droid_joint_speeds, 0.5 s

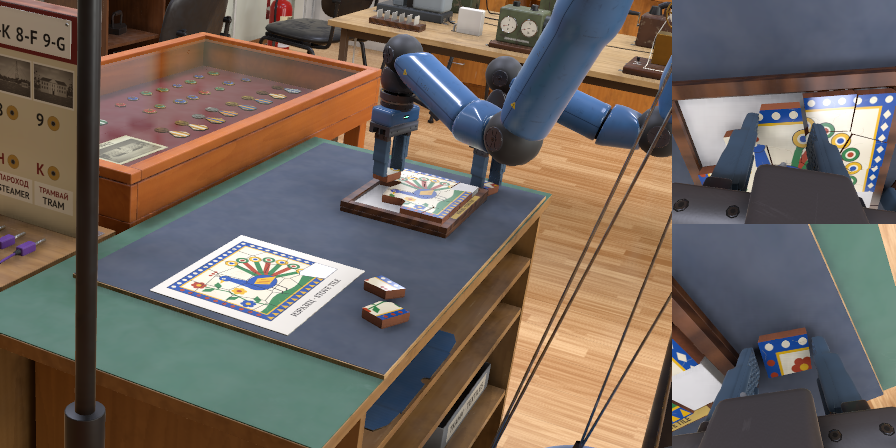R joints -21 5 101 0 -105 21, 438 -80 32, 0 0 -100, -1 -100 0, 51. L joints -11 17 91 0 -108 16, 526 132 72, 0 0 -100, 9 -100 0, 47. Torso joints 702. Base. Camera -669 1574 687, 63 -69 -37, -71 -70 10

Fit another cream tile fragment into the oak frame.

[0.00, 0.00, 0.00, 0.00, 0.00, 0.00, 0.45, -0.01, 0.00, -0.01, -0.01, 0.02, 0.02, 0.61, 0.000, 0.000, 0.000, 0.000]
